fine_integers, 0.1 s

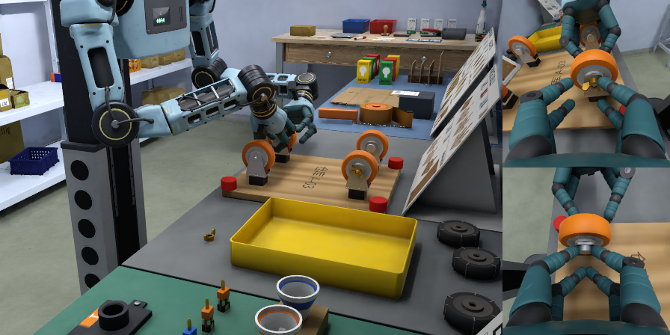R 379 45 922, 1 64 -76, 100 -1 1, 14, tips 18 -17 130, 19 14 130, -19 5 130, -19 -5 130. L 391 126 920, 8 -92 -39, -98 0 -20, 32, tips 20 23 131, 19 -25 131, -19 -25 131, -19 25 131. Base. Camera 781 -1176 1316, -34 88 -34, 93 36 -1
37870,4504,92194,-18294,-18102,-6758,1413,1821,-1678,13045,1857,1355,12960,-1857,496,13029,-1857,-547,13006,39130,12600,91970,14367,-16460,11617,3232,1986,2321,13051,1857,-2531,13085,-1857,-2515,13086,-1857,2507,13119,0,0,0

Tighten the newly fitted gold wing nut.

37910,4569,92036,-18300,-18100,-6689,0,1823,-82,12337,1857,-899,11808,-1857,-1954,11478,-1857,1902,11506,39195,12617,91305,14422,-16549,11588,3503,1860,2558,13131,1857,-2539,13079,-1857,-2523,13076,-1857,2538,13108,-2,-1,1
